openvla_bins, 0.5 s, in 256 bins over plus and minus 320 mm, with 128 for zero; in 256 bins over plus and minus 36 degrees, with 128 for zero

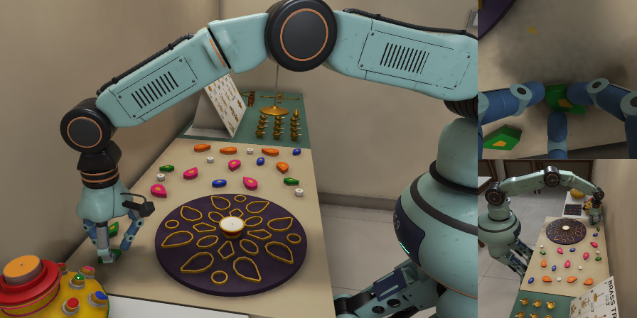R -241 173 617, -3 91 42, -78 24 -58, 22, tips 0 -21 144, 16 9 144, -16 9 144. Base. Camera 1209, 3 -90 -43

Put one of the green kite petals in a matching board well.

128 129 128 128 128 128 15 128 131 128 125 126 128 131 126 128 128 128 128
